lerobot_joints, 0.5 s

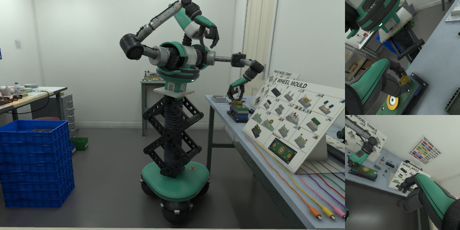R joints 73 105 -16 121 116 -89 14, 334 -345 1202, 1 0 -100, 97 26 1, 24, tips 15 27 125, 23 66 126, 6 67 125, -10 40 66, -21 39 59. L joints 97 12 -93 75 123 -98 -110, 415 -24 902, 1 -1 -100, 100 10 1, 24, tips 16 -27 125, 24 -65 126, 6 -66 125, -10 -43 56, -22 -42 51. Torso joints 221. Base. Camera 744 -1418 1164, -47 84 -26, 87 49 2
{"right_j1.pos": 73.2, "right_j2.pos": 104.6, "right_j3.pos": -16.3, "right_j4.pos": 121.3, "right_j5.pos": 115.5, "right_j6.pos": -89.4, "right_j7.pos": 14.5, "right_grip.pos": 25, "right_thumb_x.pos": 15.1, "right_thumb_y.pos": 27.2, "right_thumb_z.pos": 124.6, "right_index_x.pos": 23.4, "right_index_y.pos": 65.7, "right_index_z.pos": 125.6, "right_middle_x.pos": 6.0, "right_middle_y.pos": 66.7, "right_middle_z.pos": 125.0, "right_ring_x.pos": -9.9, "right_ring_y.pos": 40.2, "right_ring_z.pos": 65.9, "right_little_x.pos": -20.9, "right_little_y.pos": 39.1, "right_little_z.pos": 59.4, "left_j1.pos": 96.6, "left_j2.pos": 11.8, "left_j3.pos": -93.5, "left_j4.pos": 75.3, "left_j5.pos": 123.0, "left_j6.pos": -98.3, "left_j7.pos": -109.8, "left_grip.pos": 25, "left_thumb_x.pos": 15.6, "left_thumb_y.pos": -26.6, "left_thumb_z.pos": 124.6, "left_index_x.pos": 24.1, "left_index_y.pos": -65.3, "left_index_z.pos": 125.5, "left_middle_x.pos": 6.0, "left_middle_y.pos": -65.8, "left_middle_z.pos": 124.8, "left_ring_x.pos": -10.0, "left_ring_y.pos": -42.7, "left_ring_z.pos": 56.0, "left_little_x.pos": -21.9, "left_little_y.pos": -41.8, "left_little_z.pos": 51.1, "t1.pos": 220.8, "forward.pos": 0.0, "left.pos": 0.0, "turn_left.pos": 0.0}

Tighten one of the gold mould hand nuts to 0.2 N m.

{"right_j1.pos": 73.2, "right_j2.pos": 104.6, "right_j3.pos": -16.4, "right_j4.pos": 121.2, "right_j5.pos": 115.5, "right_j6.pos": -89.4, "right_j7.pos": 14.4, "right_grip.pos": 25, "right_thumb_x.pos": 15.2, "right_thumb_y.pos": 26.8, "right_thumb_z.pos": 124.6, "right_index_x.pos": 23.4, "right_index_y.pos": 65.9, "right_index_z.pos": 125.6, "right_middle_x.pos": 5.9, "right_middle_y.pos": 65.9, "right_middle_z.pos": 125.1, "right_ring_x.pos": -9.9, "right_ring_y.pos": 40.2, "right_ring_z.pos": 65.6, "right_little_x.pos": -20.9, "right_little_y.pos": 38.7, "right_little_z.pos": 59.3, "left_j1.pos": 98.0, "left_j2.pos": 32.3, "left_j3.pos": -95.3, "left_j4.pos": 99.0, "left_j5.pos": 118.6, "left_j6.pos": -61.6, "left_j7.pos": -58.2, "left_grip.pos": 34, "left_thumb_x.pos": 15.6, "left_thumb_y.pos": -22.6, "left_thumb_z.pos": 124.6, "left_index_x.pos": 24.1, "left_index_y.pos": -71.3, "left_index_z.pos": 125.5, "left_middle_x.pos": 6.0, "left_middle_y.pos": -69.8, "left_middle_z.pos": 124.8, "left_ring_x.pos": -9.9, "left_ring_y.pos": -40.0, "left_ring_z.pos": 64.9, "left_little_x.pos": -21.0, "left_little_y.pos": -39.6, "left_little_z.pos": 57.2, "t1.pos": 220.7, "forward.pos": 0.2, "left.pos": 0.1, "turn_left.pos": 0.0}
